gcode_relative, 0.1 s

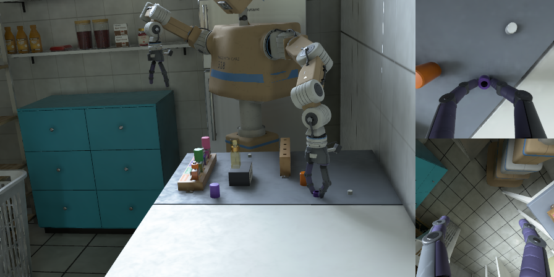R 308 -268 271, 0 0 -100, 0 100 0, 126, tips 0 -74 146, 0 74 147. L 312 671 17, 0 0 -100, 18 98 0, 21, tips 0 18 147, 0 -19 147. Base. Camera 1321 1584 581, -54 -80 -27, -81 58 -7

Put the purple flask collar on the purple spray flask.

T2 G91 G1 X0.0 Y0.0 Z0.0 A0.0 B0.0 C0.0 S5.1
T2 M100 (thumb) 0.0 -2.1 -2.1
T2 M100 (index) 0.0 3.9 -2.7
